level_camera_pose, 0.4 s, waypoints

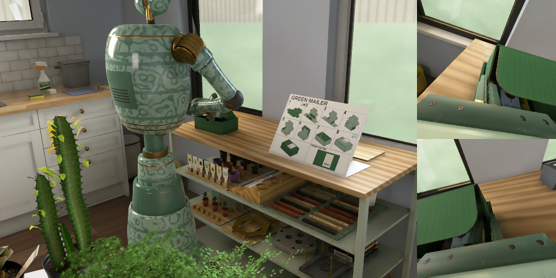R 63 572 2176, 65 41 64, 70 2 -72, 16. L -71 572 2306, 63 41 67, 74 -3 -67, 2. Base. Camera 677, -1 31 95, 100 4 0
R516643794565541564570502428016 L482643827563541567574497433002 B500500500

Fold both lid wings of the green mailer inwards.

R510639788564542564570501429016 L482643827562541566574497432000
